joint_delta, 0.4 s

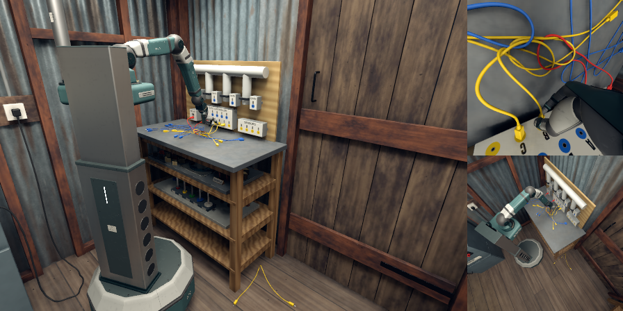R joints 13 72 85 -16 -114, 693 -189 909, 55 -70 -46, 30 68 -67, 3, tips 17 36 124, 16 63 126, 6 45 63. Torso joints 844. Base. Camera -915 -795 1325, 90 27 -35, 29 -96 1

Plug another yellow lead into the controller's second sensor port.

R499499530445489502t499497500i500498500m500500504 B500500500
